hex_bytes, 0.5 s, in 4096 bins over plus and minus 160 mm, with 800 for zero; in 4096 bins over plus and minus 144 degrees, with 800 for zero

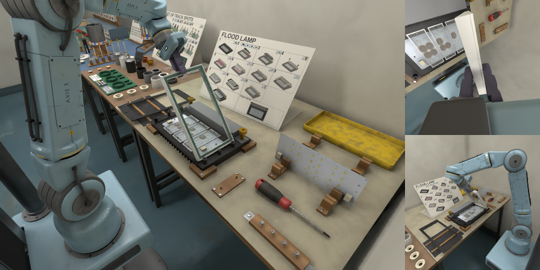R -75 256 643, 40 77 -50, 48 -64 -61, 17. Base. Camera 499, -2 61 79, 100 3 0

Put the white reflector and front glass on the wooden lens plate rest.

7FF850796800800800FE6800800800
